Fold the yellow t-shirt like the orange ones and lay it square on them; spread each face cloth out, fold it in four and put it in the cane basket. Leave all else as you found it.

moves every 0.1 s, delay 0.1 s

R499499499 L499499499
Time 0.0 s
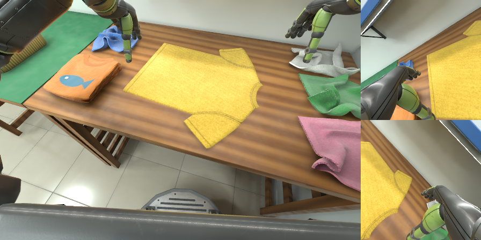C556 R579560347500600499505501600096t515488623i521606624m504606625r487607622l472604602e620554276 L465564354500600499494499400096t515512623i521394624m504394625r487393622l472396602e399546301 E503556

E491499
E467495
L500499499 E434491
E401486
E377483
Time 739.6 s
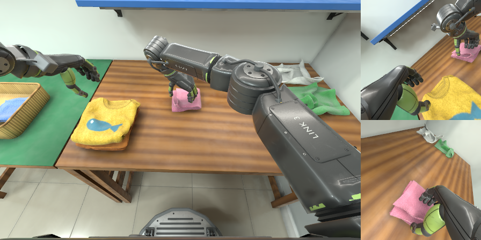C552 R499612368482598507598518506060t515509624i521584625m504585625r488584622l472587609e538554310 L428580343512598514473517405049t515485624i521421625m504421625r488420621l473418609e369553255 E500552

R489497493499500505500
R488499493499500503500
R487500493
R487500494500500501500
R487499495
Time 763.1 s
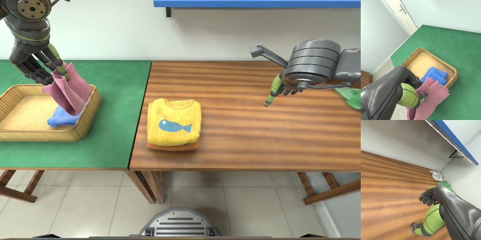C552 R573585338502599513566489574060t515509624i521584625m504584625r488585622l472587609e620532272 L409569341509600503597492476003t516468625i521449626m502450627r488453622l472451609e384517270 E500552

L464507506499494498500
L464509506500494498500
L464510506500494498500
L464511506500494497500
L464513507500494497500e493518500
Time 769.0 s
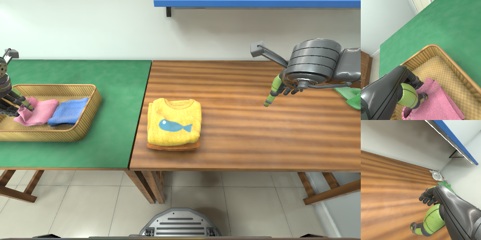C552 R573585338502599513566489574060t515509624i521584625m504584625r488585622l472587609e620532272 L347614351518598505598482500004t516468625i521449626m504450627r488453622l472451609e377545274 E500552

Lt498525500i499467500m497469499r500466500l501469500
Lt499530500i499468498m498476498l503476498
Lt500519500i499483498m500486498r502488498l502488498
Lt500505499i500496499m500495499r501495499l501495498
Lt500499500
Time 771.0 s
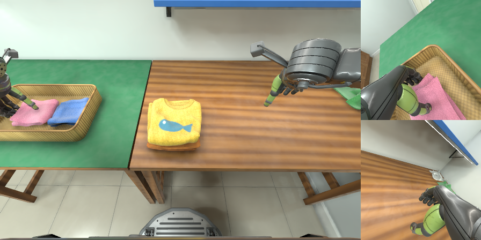C552 R573585338502599513566489574060t515509624i521584625m504584625r488585622l472587609e621532272 L346614351518598505598482500062t515492625i521414626m504414625r488414622l472412609e378545274 E500552

hold
hold
hold
hold
L500498499
hold
L500499499
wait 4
L500494499500500502500
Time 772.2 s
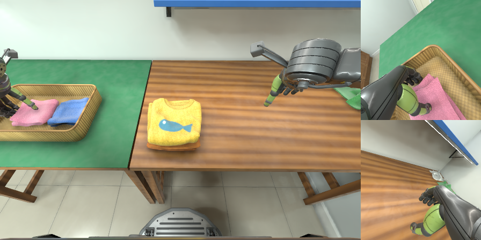C552 R573585338502599513566489574060t515509624i521584625m504584625r488585622l472587609e621532272 L346614351518598505598482500062t515492625i521414626m504414625r488414622l472412609e378545274 E500552

L499489499500500503500
L498484499500500503500
L499480499500500503500e498499497
L501479498500501502500e497499496
L503480498500502501500e498495495
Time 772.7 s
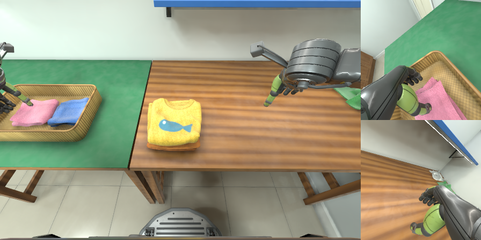C552 R573585338502599513566489574060t515509624i521584625m504584625r488585622l472587609e620532272 L345608351513599505599487500062t515492625i521414626m504414625r488414622l472412609e377544273 E500552

L505480498500504500500e498493495
L508480497499507500500
L510481497499509500500
L512482497500510500500
L513484497500510500500
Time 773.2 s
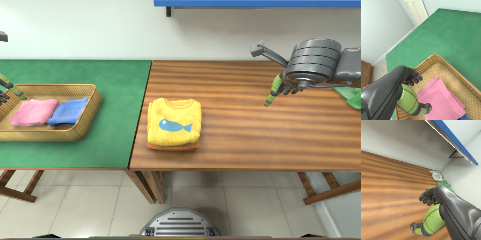C552 R573584338502599513566489574060t515509624i521584625m504584625r488585622l472587609e621531272 L348597350514599503598487488062t515492625i521414626m504414625r488414622l472412609e375541269 E500552

L513485497499509500500
L511489498499507500500
L509492498500506500500
hold
hold
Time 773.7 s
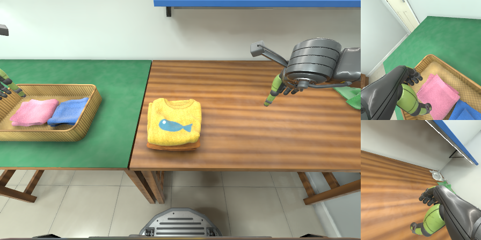C552 R573584338502599513566489574060t515509624i521584625m504584625r488585622l472587609e620531272 L354592349514599500596487475062t515492625i521414626m504414625r488414622l472412609e373539265 E500552

hold
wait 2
L504497498500504500500
L507495497500508501500
L509493495500512502500
L512492494500516502500
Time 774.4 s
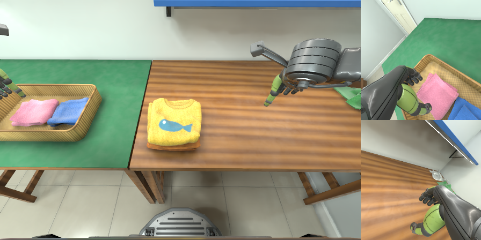C552 R573584338502599513566489574060t515509624i521584625m504584625r488585622l472587609e620531272 L355591348513599499594488467062t515492625i521414626m504414625r488414622l472412609e372540262 E500552

L513492493501517502500
L513492493501517502500
L513492494500518502500
L513492494501518502500
L513492493501517501500
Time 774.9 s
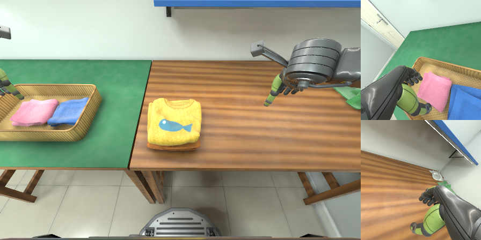C552 R573584338502599513566489574060t515509624i521584625m504584625r488585622l472587609e621531272 L361588346508600496580491441062t515492625i521414626m504414625r488414622l472412609e369542256 E500552

L513492493501517501500
L513492493501518502500
L513492493501518502500
L513492493501517501500
L513492493502517501500
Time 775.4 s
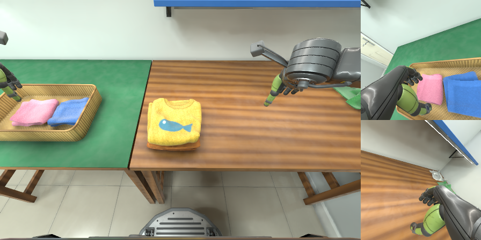C552 R573584338502599513566489574060t515509624i521584625m504584625r488585622l472587609e620531272 L368584342504600496557495418062t515492625i521414626m504414625r488414622l472412609e367545248 E500552

L513491493502517501500
L513492493501517501500
L512493494502516501500
L510494495502513501500
L507495496501510500500
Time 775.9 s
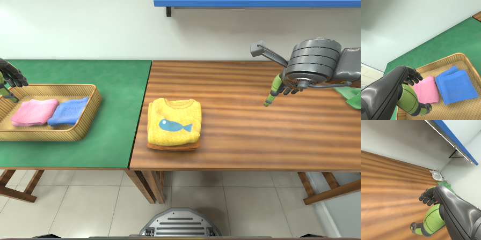C552 R573584338502599513566489574060t515509624i521584625m504584625r488585622l472587609e620531272 L374580339501600499528499404062t515492625i521414626m504414625r488414622l472412609e366548243 E500552

L506496497500507500500
hold
L502498499500501500500
hold
hold
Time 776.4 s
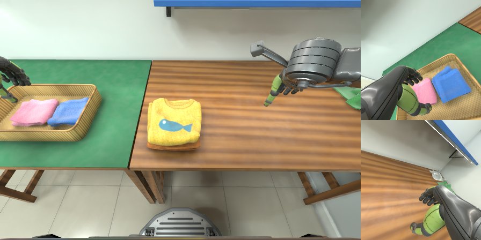C552 R573584338502599513566489574060t515509624i521584625m504584625r488585622l472587609e620531272 L376579338500600499517499401062t515492625i521414626m504414625r488414622l472412609e366548241 E500552

R504499501t500506500i500495500m500494500r500495500l500495500 L509498498501501500500t500494500i500505500m500506500r500506500l500507500
R507499503m500490500 L520498497502502500500t500488500i500511500m500512500r500512500l500513500
R510500505i500495500m500495500r500495500l500495500 L532496496502503499500i500511500m500512500r500512500l500513500
R513500507500499500500t500504500i500495500m500495500r500495500l500495500 L540495495502503499500t500489500i500512500m500511500r500511500l500506500
R514499508t500504500i500495500r500495500 L543495495502504499500t500497500i500506500m500505500r500506500l500504500
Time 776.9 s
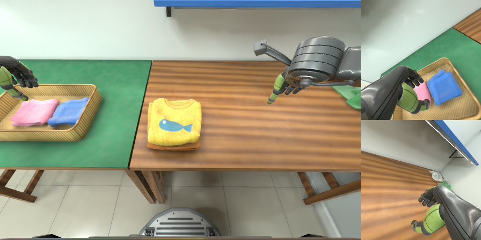C552 R576585340502599513566489575048t515515624i521579625m504577625r488579622l472581609e621532271 L386578337501600502514502401041t515481625i521425626m504426625r488426622l472426609e366549241 E500552

R514499508l500497500 L543495495503504499500t500497500i500504500m500503500e502494505
R514499508t500504500 L543495495503504499500t500498499i500502499e502491506
R513499507500499500500t501514498i500493499m500496499 L543495495503504499500t501489498i500507499m500504499
R513499507t500504500i500498500m500499500 L543496495502504499500t500496499i500503499m500501499
R513499507t499497500i500501500m500501500 L542495495502504498500t501491498i500504499m500503499
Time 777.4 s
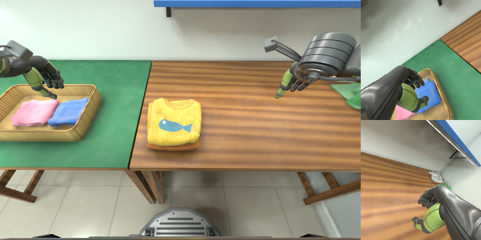C552 R583585344501599512565490576032t516525624i521571625m504573625r488575622l472577609e623534268 L410576335503600507507507400024t515472624i521434625m504432625r488430622l472428609e366545244 E500552

R512499507t499493501 L538495495502504499500t500504501i500496501m500498501
R510499506 L532497495502503499500
R508499504500499500500 L525497497502503499500
R505499503 L517497498
R503499501 L508498498
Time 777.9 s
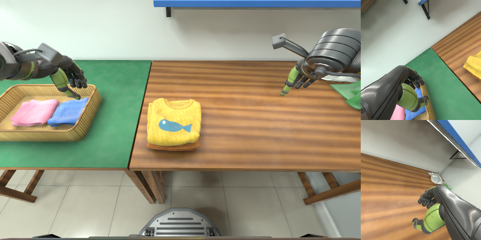C552 R588585348501599512564490576040t515520624i521574625m504574625r488575622l472577609e624536266 L427575333505599511500511401029t515475624i521431626m504431626r488430622l472428609e368541251 E500552

L502499499
hold
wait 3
L499500499
hold
hold
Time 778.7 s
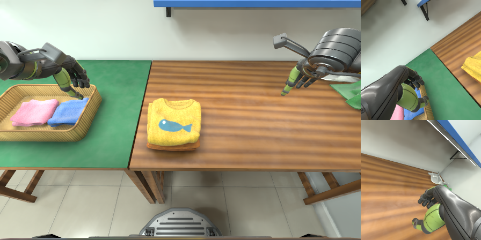C552 R589585348501599512564490576040t515520624i521574625m504574625r488575622l472577609e625536266 L428575333505599510500510401029t515475624i521431626m504431626r488430622l472428609e369540252 E500552

hold
B500497500
B501489500
B503478500
B505466500
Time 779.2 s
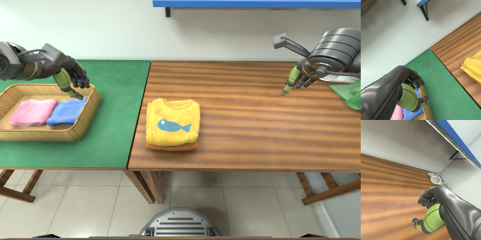C552 R589584348502599512564489576040t515520624i521574625m504574625r488575622l472577609e625536266 L429575333506599511501511401029t515475624i521431626m504431626r488430622l472428609e369540253 E500552

B506455500
B507447500
B507442500
B507439500
B508438500
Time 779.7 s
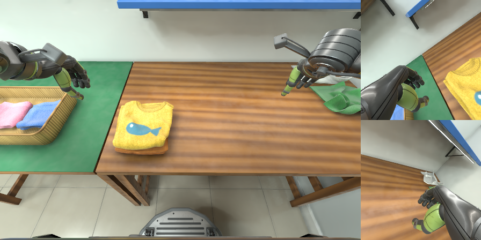C552 R589585348501599512564490576040t515520624i521574625m504574625r488575622l472577609e621536265 L428575333505599510500510401029t515475624i521431626m504431626r488430622l472428609e365540252 E500552

B508440500
B507444500
B506451500
B505458500
B504468500
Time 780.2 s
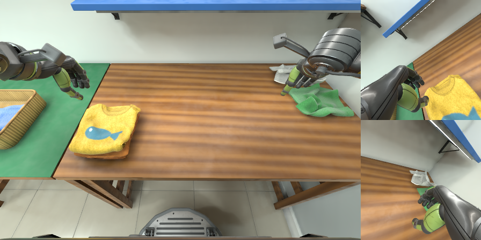C552 R588585348501599512564490576040t515520624i521574625m504574625r488575622l472577609e621536265 L428575333505599510500510401029t515475624i521431626m504431626r488430622l472428609e365540252 E500552

B503480500
B502492500
hold
hold
hold
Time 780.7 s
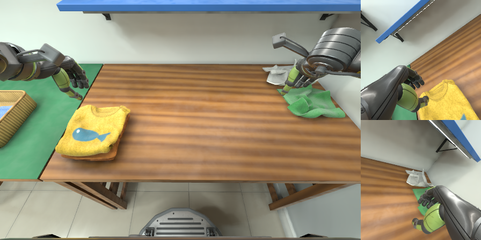C552 R588585348501599512564490576040t515520624i521574625m504575625r488575622l472577609e624536266 L428575333505599510501510401029t515475624i521431626m504431626r488430622l472428609e368540252 E500552

hold
hold
hold
hold
hold
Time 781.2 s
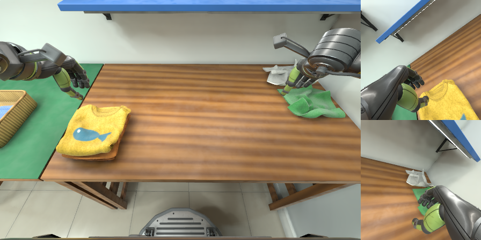C552 R589585348501599512564490576040t515520624i521574625m504575625r488575622l472577609e624536266 L428575333505599510500510401029t515475624i521431626m504431626r488430622l472428609e368540252 E500552

R504501504500502500500t500504500i500499500r500496500l500496500
R509504509500505500500t501517497i500492499m500496499
R513507514500507500500t501507499i500498500m500499500
R516508518500509500500t502519495i500490498m500494499
R518510520500510500500t500498500i500500501m500500501
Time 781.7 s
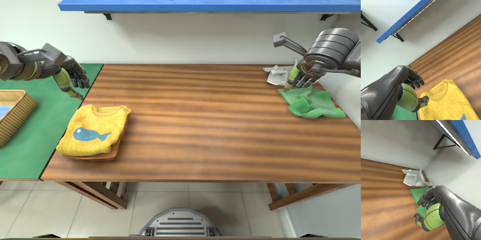C552 R593587353502599512570490571026t516530623i521570625m504572625r488571622l472573609e623536268 L428575333505599510500510401029t515475624i521431626m504431626r488430622l472428609e369540252 E500552

R518511520501509500500t499491502i500501501m500499501
R517512519501509500500
R517512518501509500500i500502500
R517512518500509500500
R517512518500509500500
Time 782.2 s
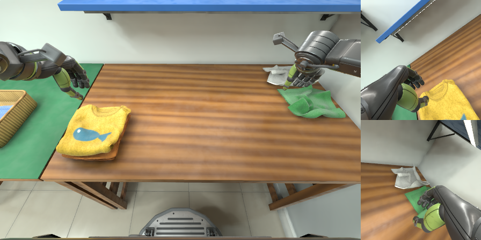C552 R603594364504599512581490558032t515524624i521570625m504571626r488571622l472573609e619537276 L428575333505599510500510401029t515475624i521431626m504431626r488430622l472428609e369540252 E500552

R516513518501509500500
R516514518501508500500
R516514517500508500500
R515515517499508501500
R515516517499508502500
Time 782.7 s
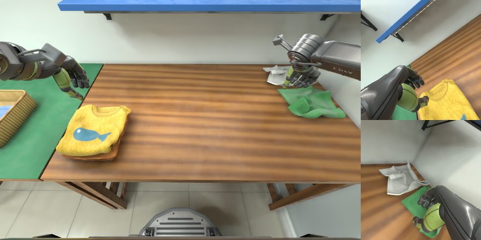C552 R612602374505599510589491544032t515523624i521570625m504571626r488571622l472573609e613541285 L428575333505599510500510401029t515475624i521431626m504431626r488430622l472428609e369540252 E500552

R515516517499507502500
R514515515500506502500
R511513512500506502500
R508510509500504502500
R505507506500503501500
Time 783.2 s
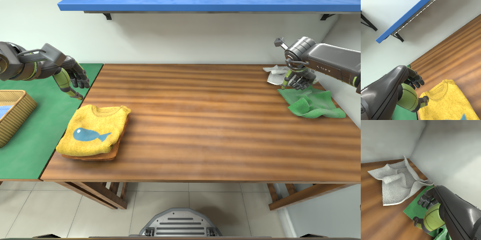C552 R619611382502600508594496533032t515523624i521570625m504571626r488571622l472573609e604547294 L428575333505599510500510401029t515475624i521431626m504431626r488430622l472428609e369540252 E500552

R503503502
R501500500
hold
hold
R502501499
R504503499
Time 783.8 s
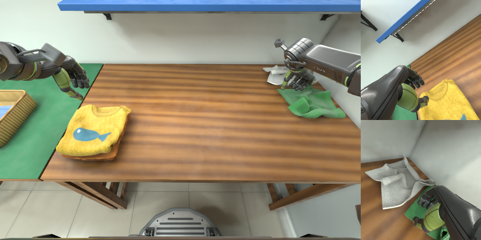C552 R620613383501600508595496531032t515523624i521570625m504571626r488571622l472573609e602549296 L428575333505599510500510401029t515475624i521431626m504431626r488430622l472428609e369540252 E500552

R504504499
R504503499
R504503499
R504503499
R502502499
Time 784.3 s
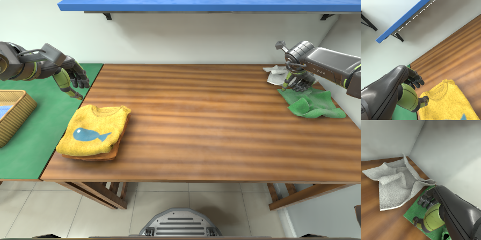C552 R622615383501600508595496531032t515523624i521570625m504571626r488571622l472573609e602550296 L428575333505599510500510401029t515475624i521431626m504431626r488430622l472428609e369540252 E500552

R501500499
hold
hold
R500500499
R500503499
R500505499
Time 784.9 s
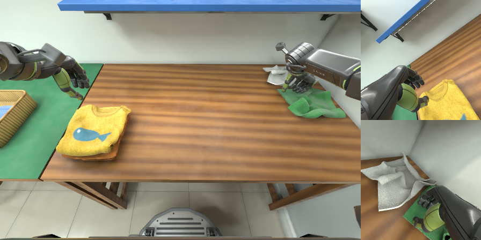C552 R623616383501600508595496531032t515523624i521570625m504571626r488571622l472573609e602551296 L428575333505599510500510401029t515475624i521431626m504431626r488430622l472428609e369540252 E500552

R500505499
R499505499
R499506499
R500505500
R500505500
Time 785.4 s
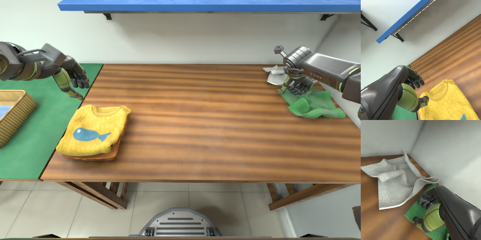C552 R623619383502600508595496531032t515523624i521570625m504571625r488571622l472573609e601552296 L428575333505599510500510401029t515475624i521431626m504431626r488430622l472428609e369540252 E500552

hold
R500504499t501500500
Rm499499500
hold
R500503499
hold
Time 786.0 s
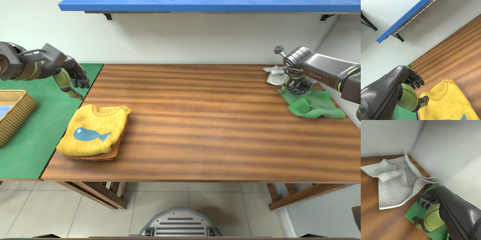C552 R623619383501600508595496531031t515524624i521570625m504570625r488571622l472573609e601553297 L428575333505599511500510401029t515475624i521431626m504431626r488430622l472428609e369540253 E500552

hold
Rt502500501
Rm501500500
hold
Rt502499500
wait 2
Rt501505500i500496500m500495500r500494500l500495500
hold
Rt500505500i500496500m500495500r500494500l500495500
Rt500505500i500496500m500495500r500494499l500495500
Rt500505500i500496500m500495500r499494500l500495500
Rt500505500i500495500m500495500r500494500l500495500
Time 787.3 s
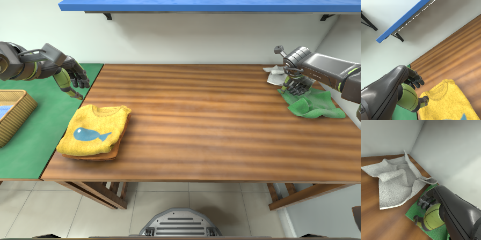C552 R623619384501600508595496531023t515527625i521566625m504564625r488564622l472567609e601553297 L428575333505599510500510401029t515475624i521431626m504431626r488430622l472428609e369540252 E500552

R501503499t500506500i500495500m500495500r500495500l500495500
Rt500506500i500495500m500495500r500494500l500495500
Rt500506500i500495500m500495500r500494500l500495500
Rt500507499i500495500m500495500r500494500l500495500
Rt500507499i500495500m500495500r500494499l501494500
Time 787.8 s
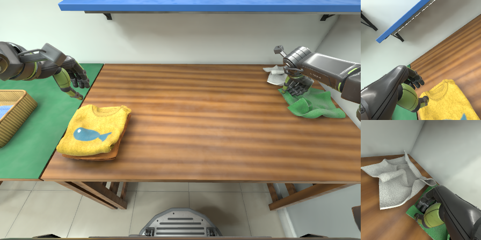C552 R623619384501600508595496531009t515533625i521558625m504557625r487555622l472559609e601553297 L428575333505599510500510401029t515475624i521431626m504431626r488430622l472428609e369540252 E500552

Rt500507499i500495500m500495500r500494499l501494500
Ri500494500m500495500r500496500l500494500
Rt500501499i500493499m500495500l500495500
Ri500492498m500500499
Rt502520493i499490496m500495497
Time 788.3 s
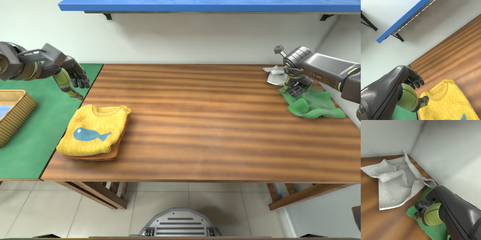C552 R623619384502600508595496531002t515535625i521553626m504552626r487547622l472550610e601552297 L428575333505599510500510401029t515475624i521431626m504431626r488430622l472428609e369540252 E500552

Rt504536485i498484492m500492495
Rt506546476i497478488m501488494
hold
hold
hold
